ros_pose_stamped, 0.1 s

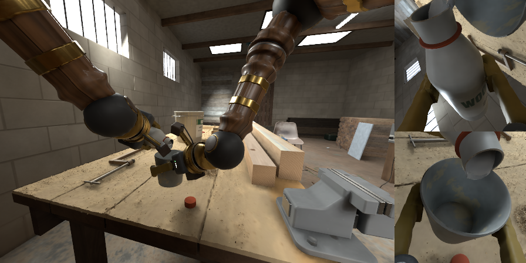R 540 -171 113, 88 20 -44, 22 -97 0, 86. L 604 -128 195, 83 -43 -34, -11 48 -87, 54. Camera 169 -46 278, 86 -49 -16, -50 -87 1
right_pose: {position: {x: 0.5403, y: -0.1705, z: 0.1129}, orientation: {x: -0.843, y: -0.095, z: -0.527, w: 0.059}}
right_gripper: {position: 0.0859}
left_pose: {position: {x: 0.6040, y: -0.1277, z: 0.1955}, orientation: {x: -0.284, y: 0.769, z: -0.422, w: 0.387}}
left_gripper: {position: 0.0536}

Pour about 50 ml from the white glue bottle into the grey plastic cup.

right_pose: {position: {x: 0.5402, y: -0.1705, z: 0.1131}, orientation: {x: -0.843, y: -0.095, z: -0.527, w: 0.059}}
right_gripper: {position: 0.0834}
left_pose: {position: {x: 0.6037, y: -0.1274, z: 0.1956}, orientation: {x: -0.285, y: 0.769, z: -0.422, w: 0.387}}
left_gripper: {position: 0.0504}
